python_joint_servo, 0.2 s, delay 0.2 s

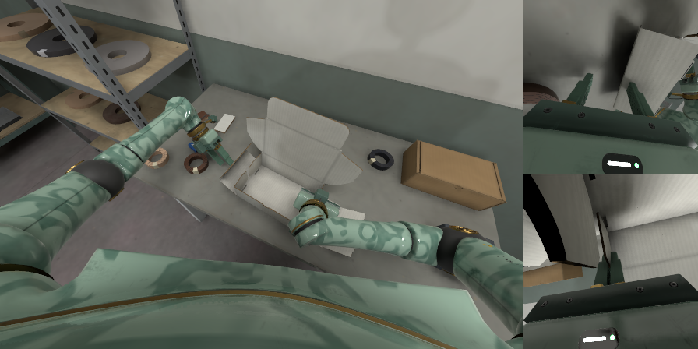R joints 40 30 -88 121 39 -141 -21, 390 -154 64, 72 -33 -61, 41 91 0, 2. L joints 51 29 -46 62 123 -112 27, 490 181 51, -29 -56 -77, -35 -69 64, 62. Torso joints 343. Base. Head 6 59. Camera 130 8 584, 51 5 -86, 10 -99 0
right.servo_j([0.706, 0.532, -1.542, 2.118, 0.685, -2.463, -0.370])
right.gripper.move(0.002)
left.servo_j([0.892, 0.497, -0.800, 1.078, 2.151, -1.947, 0.478])
left.gripper.move(0.062)
torso.move(0.343)
base.move(0.000, 0.000, 0.000)
head.move(0.101, 1.030)

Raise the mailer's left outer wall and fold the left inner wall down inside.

right.servo_j([0.715, 0.525, -1.571, 2.090, 0.658, -2.445, -0.369])
right.gripper.move(0.000)
left.servo_j([0.874, 0.490, -0.805, 1.249, 2.152, -1.937, 0.640])
left.gripper.move(0.070)
head.move(0.104, 1.028)
